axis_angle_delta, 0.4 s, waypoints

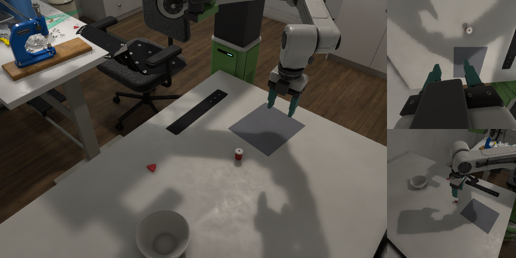R 367 473 1056, 0 0 -100, 7 -100 0, 56. Camera 1110 759 1690, -55 -47 -70, -65 76 0

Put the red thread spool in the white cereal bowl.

position: 5.0 -8.0 -13.3; rotation: -0.01 0.03 1.00 3.5
